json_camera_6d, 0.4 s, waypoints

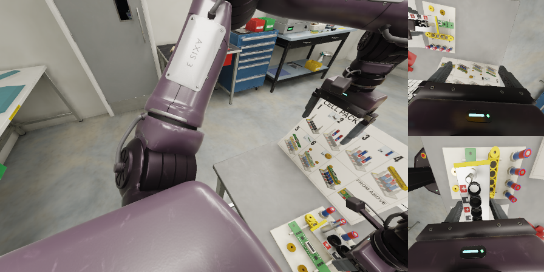R 372 313 391, 0 70 72, 91 -30 29, 64. L 340 -29 428, 0 70 72, -41 -65 64, 110. Base. Head 66 46. Camera 633, 0 -70 -72
{"right": {"position": [0.372, 0.313, 0.391], "rotation": [-0.414, -0.653, 0.633, 0.910, -0.300, 0.286], "gripper": 0.064}, "left": {"position": [0.340, -0.029, 0.428], "rotation": [-0.913, 0.295, -0.282, -0.408, -0.654, 0.637], "gripper": 0.110}, "base": [0.000, 0.000, 0.000], "head": [1.149, 0.799]}

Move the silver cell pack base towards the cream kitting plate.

{"right": {"position": [0.373, 0.313, 0.391], "rotation": [-0.414, -0.656, 0.631, 0.910, -0.299, 0.286], "gripper": 0.054}, "left": {"position": [0.342, -0.028, 0.428], "rotation": [-0.913, 0.295, -0.282, -0.408, -0.656, 0.635], "gripper": 0.110}, "base": [0.000, 0.093, 0.000], "head": [1.147, 0.799]}
